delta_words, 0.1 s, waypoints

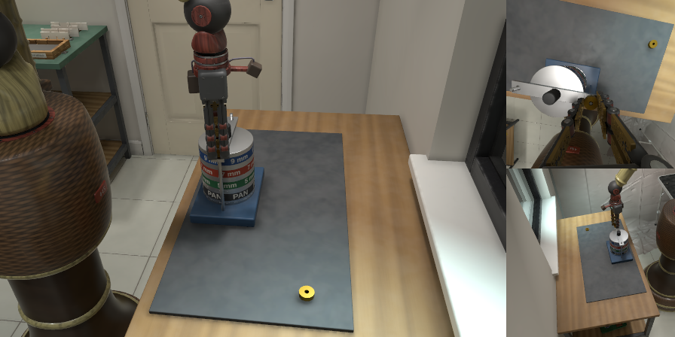R -86 496 807, 0 100 0, 9 0 -100, 27. Base. Camera 709, -1 57 82, 100 3 0

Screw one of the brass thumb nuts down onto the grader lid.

R right 1 ccw 1 open 13 B500501500
